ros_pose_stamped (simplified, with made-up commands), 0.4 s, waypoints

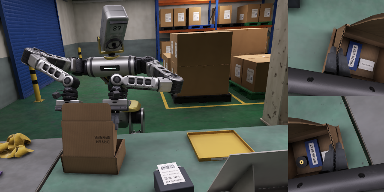R 504 -113 188, 47 -1 -88, -4 -100 -1, 2. L 505 107 188, 47 1 -89, 4 -100 1, 2. Base. Camera 1313 336 587, -95 -11 -30, -10 99 -5
right_pose: {position: {x: 0.5044, y: -0.1130, z: 0.1882}, orientation: {x: 0.970, y: -0.022, z: 0.242, w: 0.002}}
right_gripper: {position: 0.0019}
left_pose: {position: {x: 0.5047, y: 0.1070, z: 0.1877}, orientation: {x: 0.971, y: 0.019, z: 0.240, w: 0.001}}
left_gripper: {position: 0.0017}
base: {forward: 0.0000, left: 0.0000, turn_left: 0.000}

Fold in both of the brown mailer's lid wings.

right_pose: {position: {x: 0.4793, y: -0.1124, z: 0.1620}, orientation: {x: 0.928, y: -0.027, z: 0.372, w: -0.001}}
right_gripper: {position: 0.0000}
left_pose: {position: {x: 0.4799, y: 0.1071, z: 0.1621}, orientation: {x: 0.927, y: 0.023, z: 0.373, w: 0.002}}
left_gripper: {position: 0.0000}
base: {forward: 0.0001, left: 0.0000, turn_left: 0.000}
